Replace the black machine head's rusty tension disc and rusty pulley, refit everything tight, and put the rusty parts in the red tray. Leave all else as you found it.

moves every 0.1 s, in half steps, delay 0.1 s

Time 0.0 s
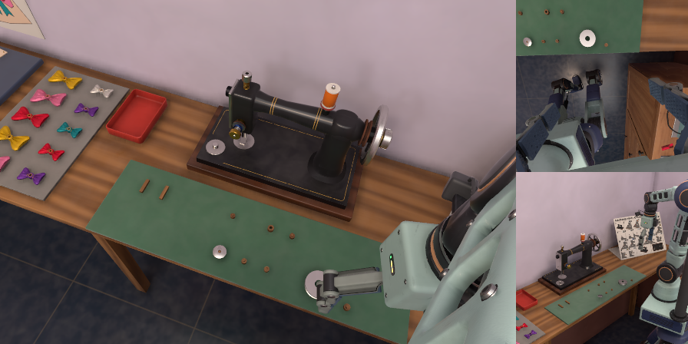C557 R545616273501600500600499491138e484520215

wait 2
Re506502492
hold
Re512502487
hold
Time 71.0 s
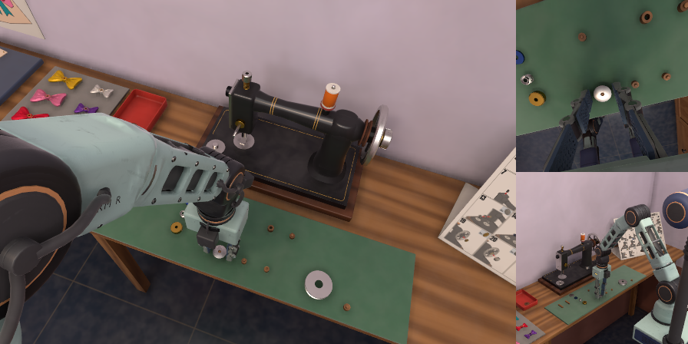C557 R491682317500600500595500468038e464544268

hold
hold
hold
hold
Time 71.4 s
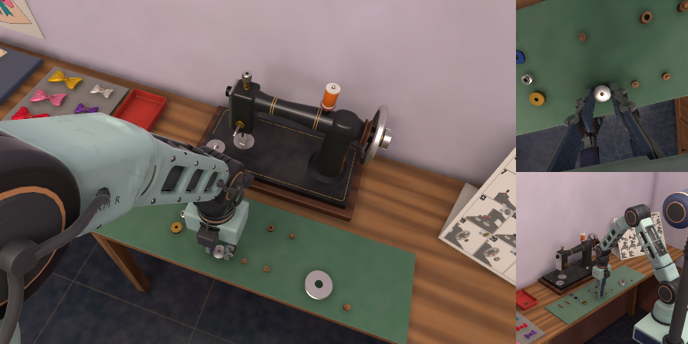C557 R491682317500600500595500468027e464544268

hold
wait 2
R500494500
R500486500502500499500
R501480504506500498500
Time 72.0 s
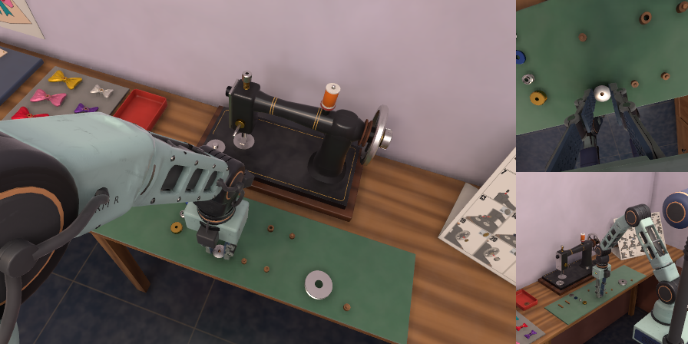C557 R491680317500600500595500468027e464543267

R501476510512500495500
R500474516518500493500
R499474520523502490500
R498478525528502486500
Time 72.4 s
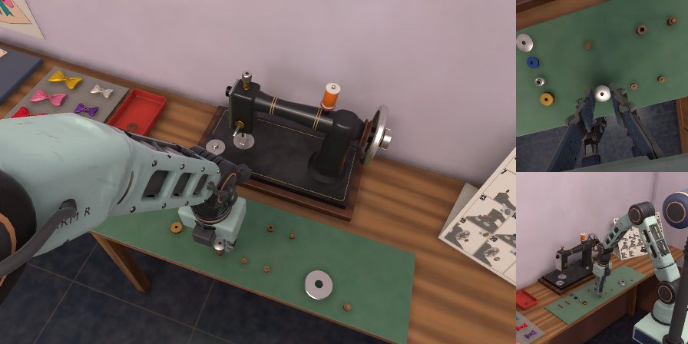C557 R491675320506599513594499467027e461538262

R501482528532502485500
R502484530534502484500
R502484530534502484500
R499484530534502484500
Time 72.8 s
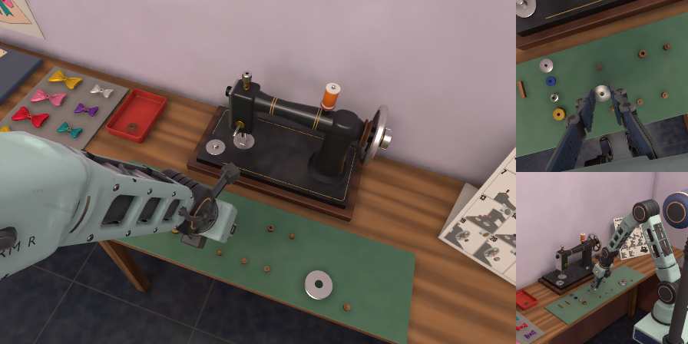C557 R491671327518591537594496465027e457534257

R499484530535500485500
R501482528535500485500
R501484528534502487500
R499484530534500487500
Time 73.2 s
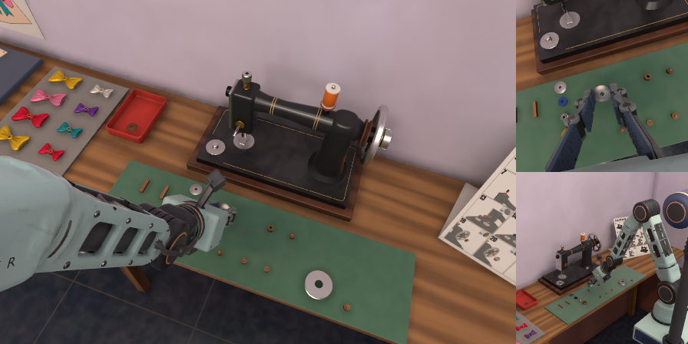C557 R491667333528576559593495463027e457534258

R501484531534498487500
R499482530536498490500
R499482530536498490500
R499482530538496488500
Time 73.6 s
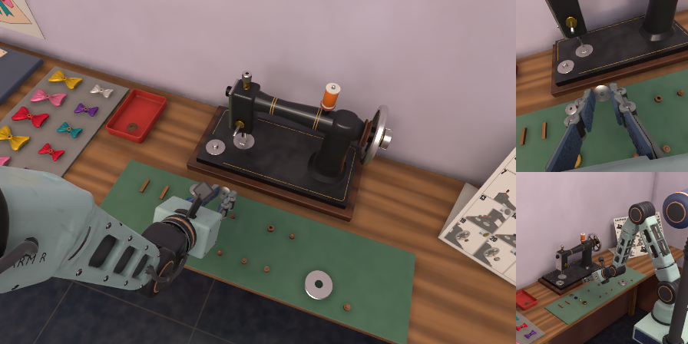C557 R491664340533555576593496463027e461540265

R498484528536496490500
R501482528536496490500
R499482530536496490500
R499482530538496488500
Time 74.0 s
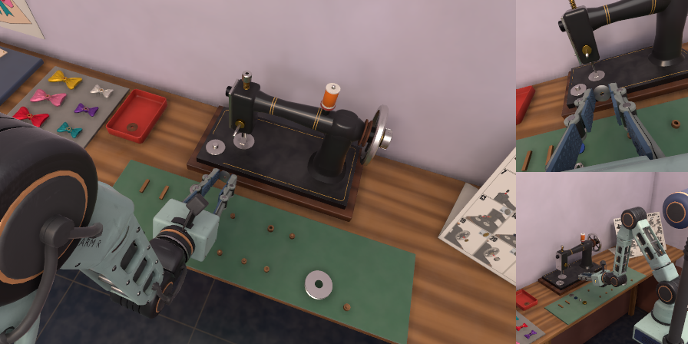C557 R490660346534531589594498465027e466551275

R499484530536496490500
R498484525532496491500
R499486520527498492500
R499492514520498493500
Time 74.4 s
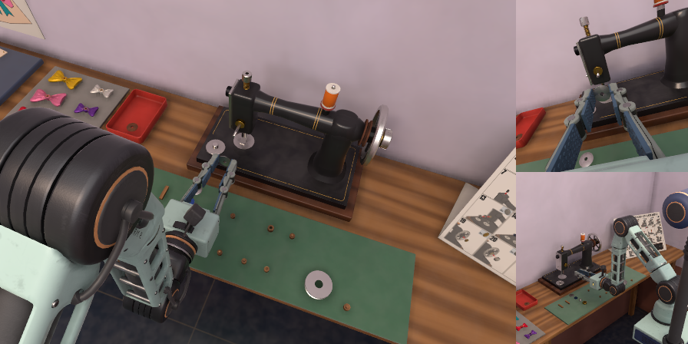C557 R490656351533506594594500467027e470564284

R501496510513498497500
hold
R500498500
hold
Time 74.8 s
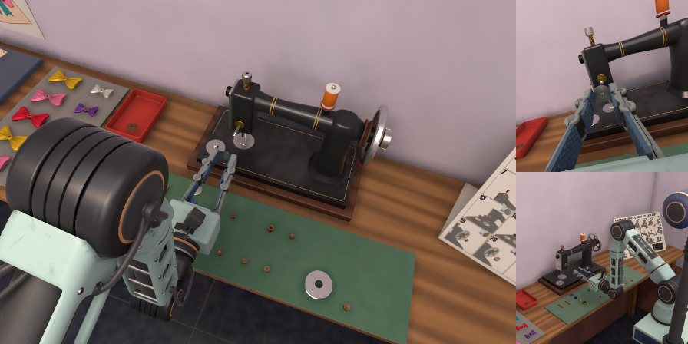C557 R490655353532500595595500468027e470567286

hold
R501502507
R505500514
R507500523
R509500529
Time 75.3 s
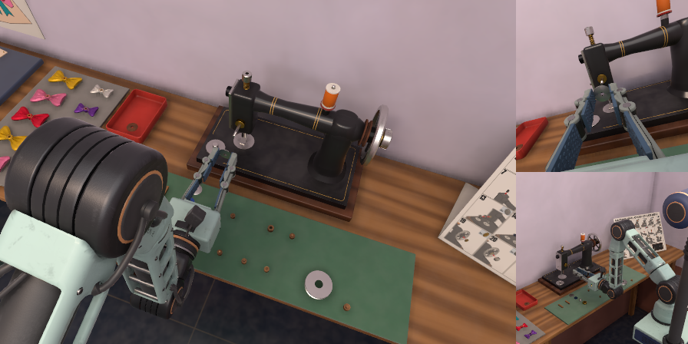C557 R491656355532500595595500468027e470568286

R512502535
R513500536
R509500532
R507500526
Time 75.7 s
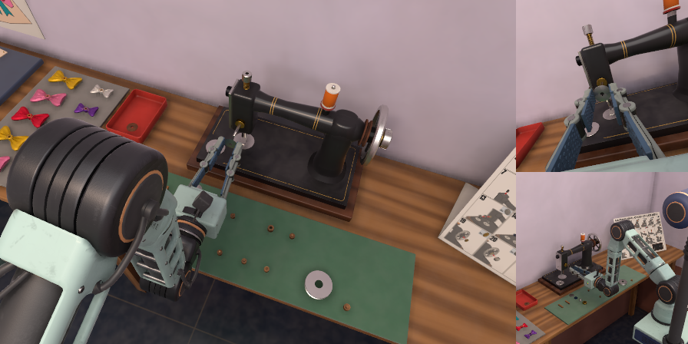C557 R493656362532500595595500468026e470568286

R506500519
R505500512
R502500506
R503500503
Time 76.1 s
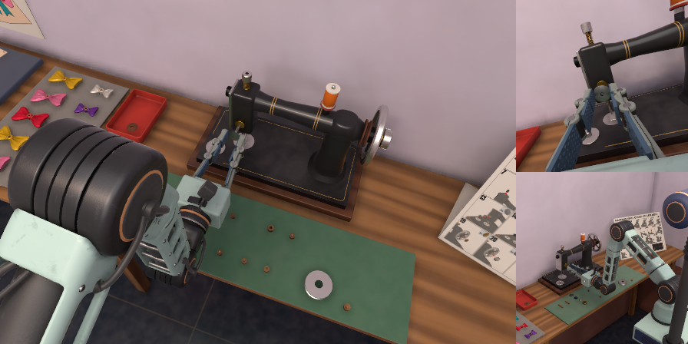C557 R495656366532500595595500468026e470569286

R501500502
hold
hold
R501500504
R504500510
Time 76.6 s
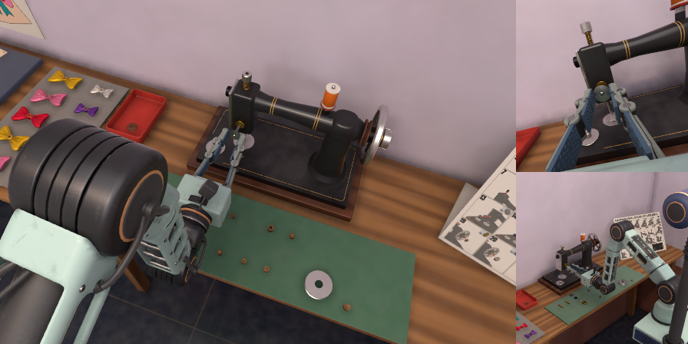C557 R495656367532500595595500468027e470569286

R506500516
R507500520
R508500527
R508500527
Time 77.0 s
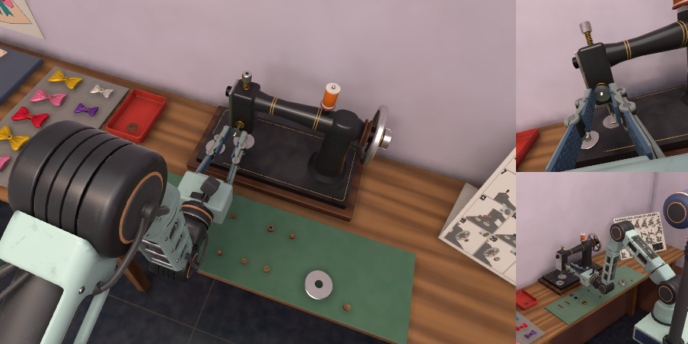C557 R496656370532500595595500468027e470569287

R506500516
R505502512
R502500506
R501500504500500500514
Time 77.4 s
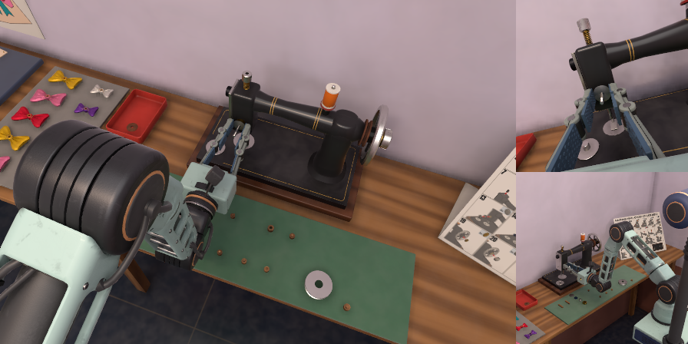C557 R497656373532500595595500468027e470570287

R501500504500500500511
hold
hold
hold
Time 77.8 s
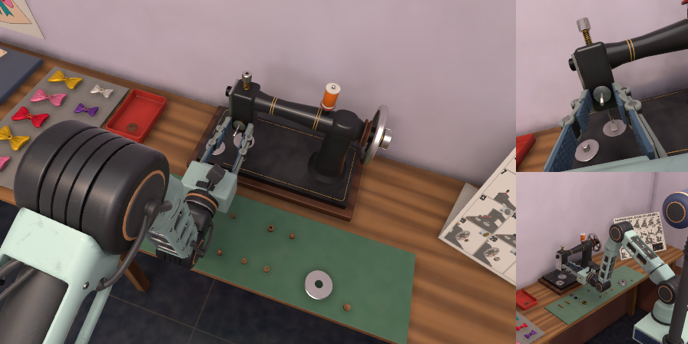C557 R497656374532500595595500468038e470570287

R498500491
R494500481
R489500470
R484502461496500501500
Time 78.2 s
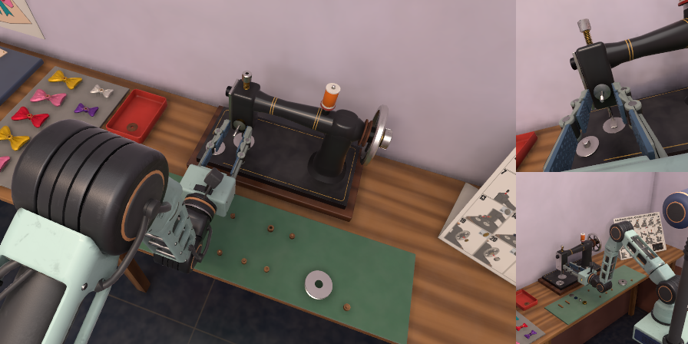C557 R496656370532501595595500468038e470569287

R483506459490500504500
R481508463484498506500
R483512475478498508500
R485516486471498509500
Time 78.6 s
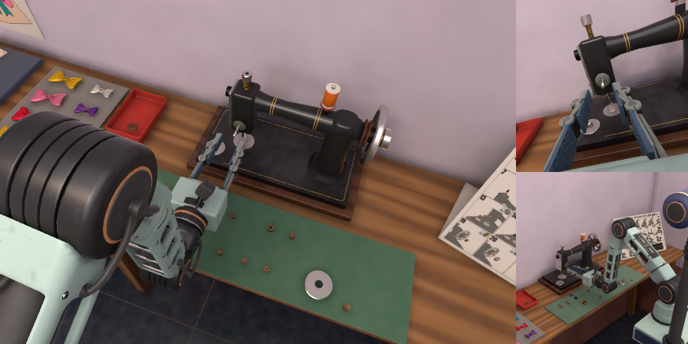C557 R492658362531513594595501469038e468562283

R483518493466496513500
R483516493465496515500
R486516493464496513500
R485516495465496512500
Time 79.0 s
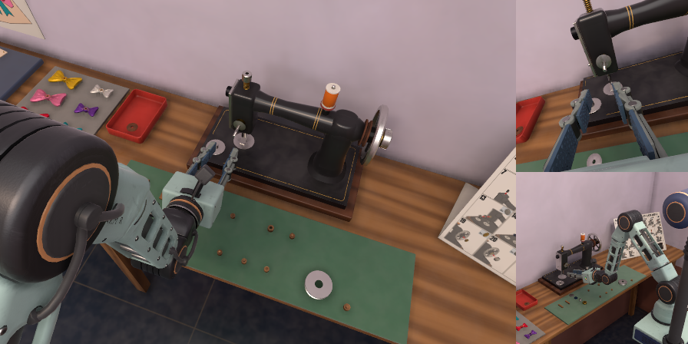C557 R489661361526540588596502471038e465550274

R485516495465498512500
R485518495464498513500
R485516495464496513500
R485516495464498513500
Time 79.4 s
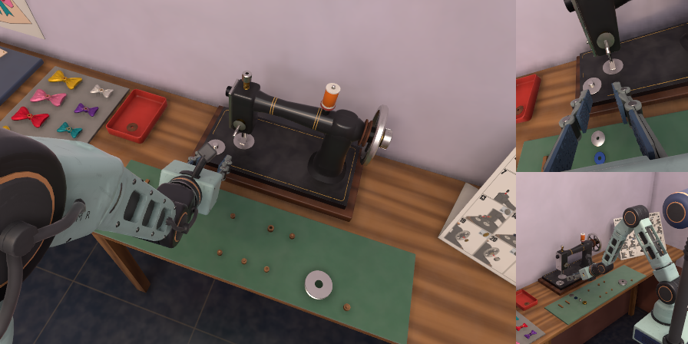C557 R485665360519563575596504472038e462543268

R483516493465500512500
R483518493464500510500
R485518492463500509500
R483516493463500509500
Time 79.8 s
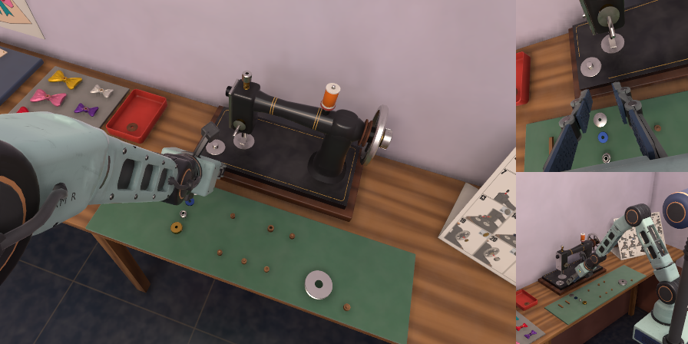C557 R482669359513583555596504471038e459542268

R483516493464500510500
R483516493464500510500
R486516493464502507500
R486516493464502507500
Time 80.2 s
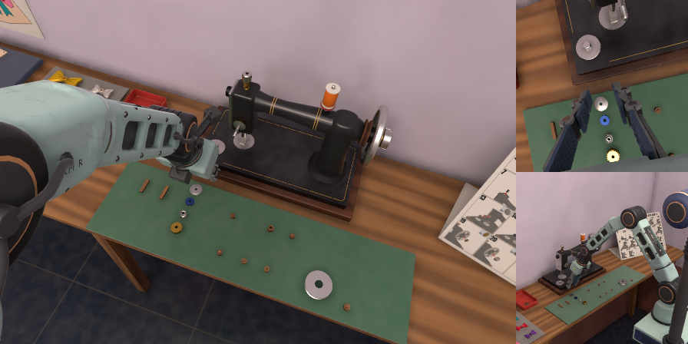C557 R479672357507595530595502469038e458546273

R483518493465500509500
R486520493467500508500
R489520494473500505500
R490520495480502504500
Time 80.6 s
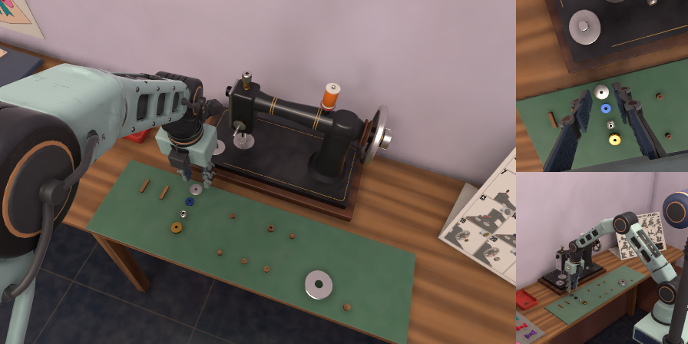C557 R476676356502600506595500469038e459555282

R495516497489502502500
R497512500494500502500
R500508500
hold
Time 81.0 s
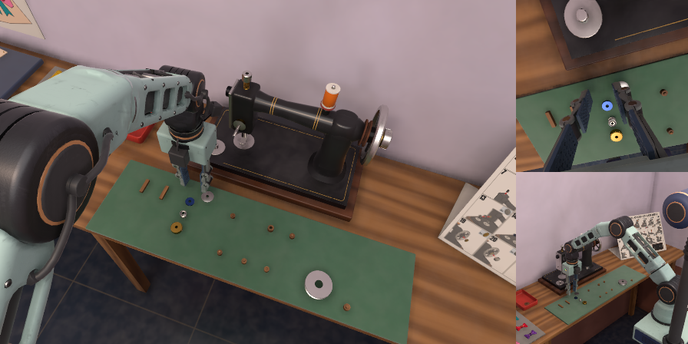C557 R475679356500600500595500468038e459560285

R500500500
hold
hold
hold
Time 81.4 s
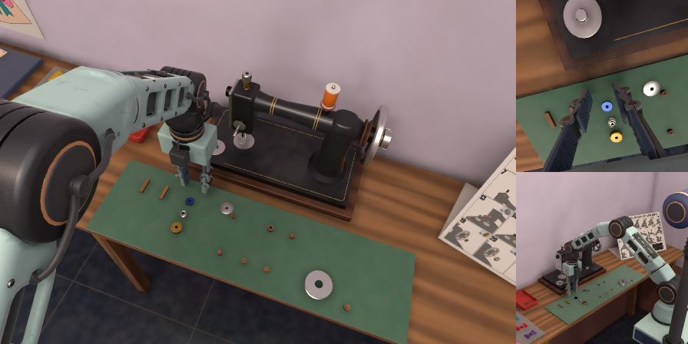C557 R475679356500600500595500468038e459559285

R503498497500496500500
R509496495500490500500
R518492490500482500500
R522490486500476500500
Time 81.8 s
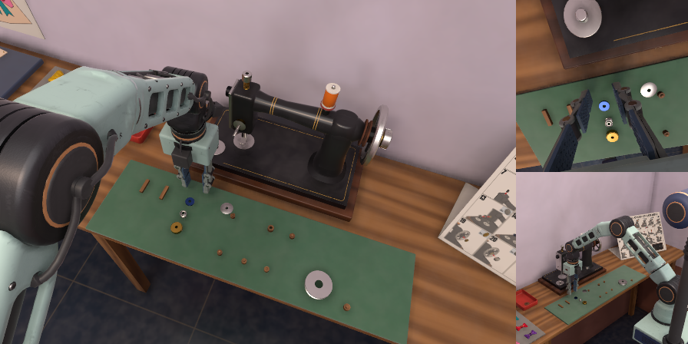C557 R477678354500600500597500475038e461559283

R527488482500470500500
R531490481500466500500
R535492480500464500500
R533498480500464500500
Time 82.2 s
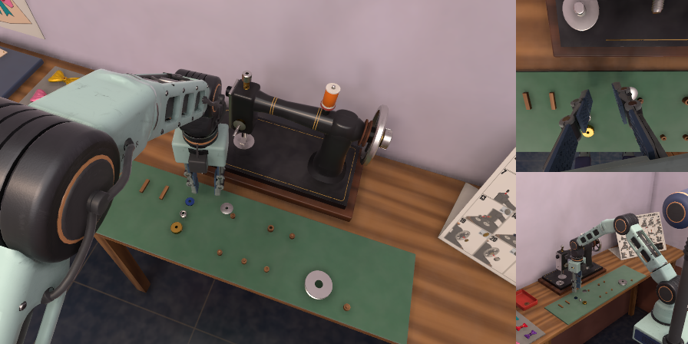C557 R484676350500600500600500500038e466556280

R534506478500464500500
R533510480500466500500
R531510481500468500500
R524510485500472500500
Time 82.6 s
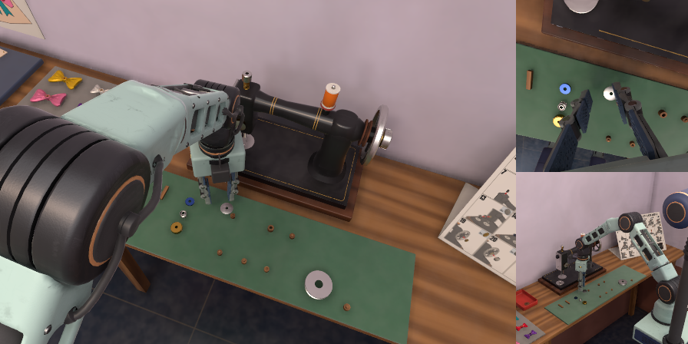C557 R491677346500600500596500527038e472556277

R519508489500480500500
R512506492500488500500
hold
hold
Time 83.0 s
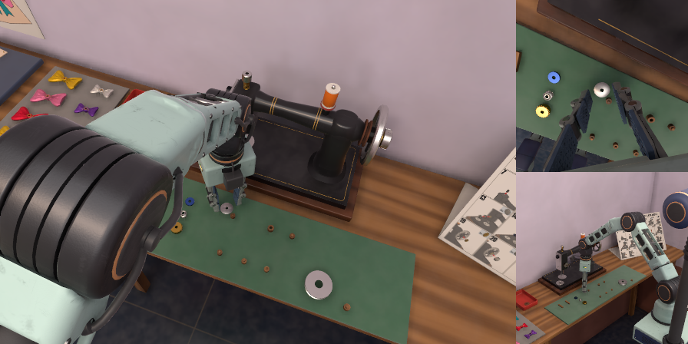C557 R494679344500600500593500537038e474556276

hold
R500502500
R502508499
R502512499
R502514499
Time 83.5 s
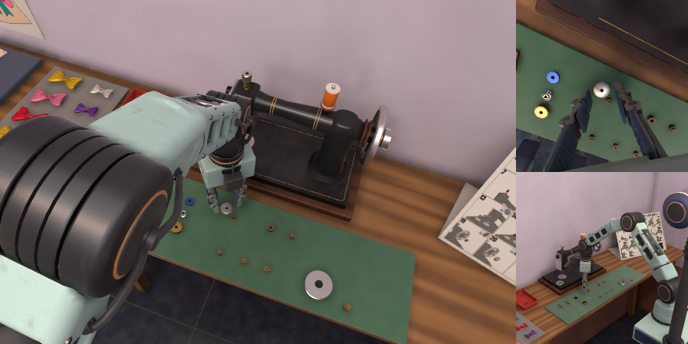C557 R494680343500600500593500536038e474557276

R499514498
R499514498
R500512500
R500508500
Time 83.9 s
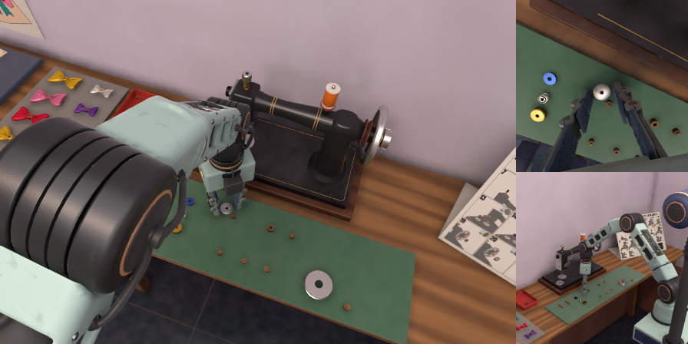C557 R494683343500600500593500536038e475558277

hold
hold
R500502500500500500462
hold
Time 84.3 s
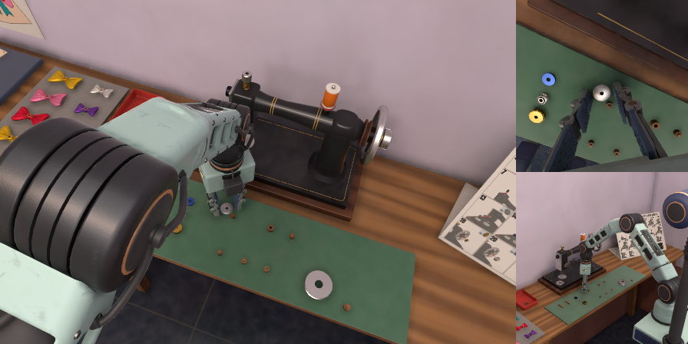C557 R494684343500600500593500536037e475558277

hold
hold
hold
hold
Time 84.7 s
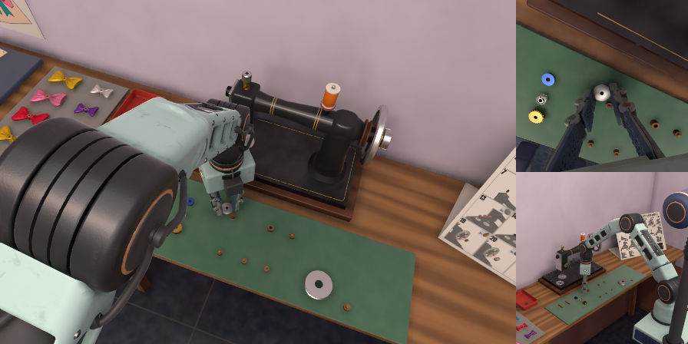C557 R494684343500600500593500536026e475558277

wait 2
R500494500
R500486500
R500478500506502500500
R498476501511504498500
R498474504519508497500
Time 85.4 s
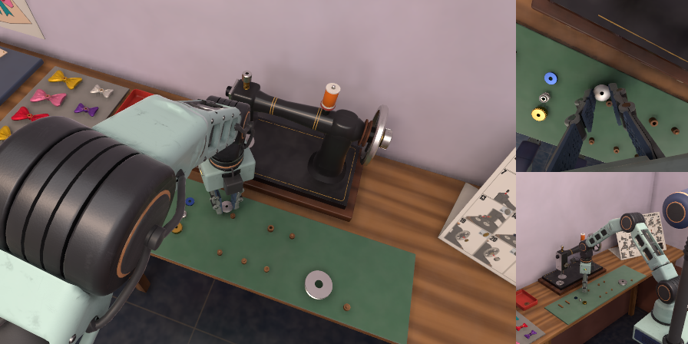C557 R494680343500600503594499535026e474554274

R498474507524510497500
R498478507527512498500
R498482507531514496500
R498484507534514497500
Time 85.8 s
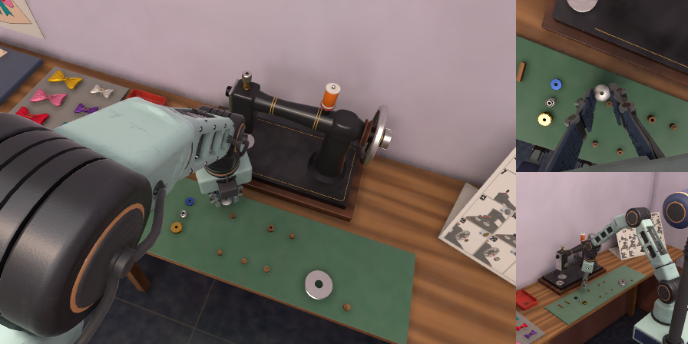C557 R493675345504597522596490527026e472546267

R498484507534514497500
R499484508534514497500
R501484507533514495500
R498484507533514495500
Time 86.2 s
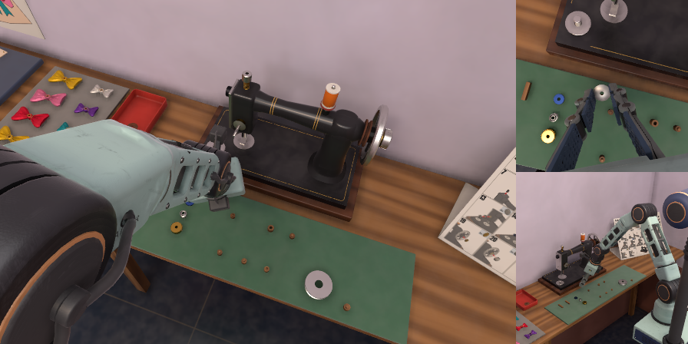C557 R493672347511588546598482512026e470541261

R497484508533514498500
R498482507533514498500
R498484507534512497500
R497484508536510498500
